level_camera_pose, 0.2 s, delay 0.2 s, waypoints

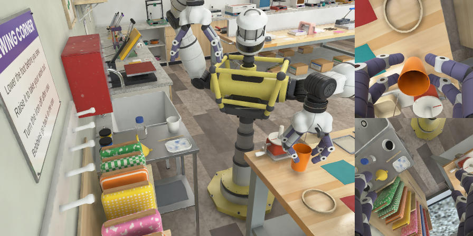R 72 372 1273, 0 100 0, 96 0 -29, 202, tips 29 -117 235, 29 116 235, -29 116 235, -29 -116 235. L 515 747 915, 0 100 0, -99 0 12, 48, tips 29 38 227, 29 -36 226, -29 -48 229, -29 48 229. Camera 1768, -3 49 87, 100 6 0
R518593568500600500596500471202t500500500i500500500m500500500r500500500 L629687479500600500401500512048t500500500i500500500m500500500r500500500

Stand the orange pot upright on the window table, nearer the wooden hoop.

L617685472500600500401500512048m500513497r500487497
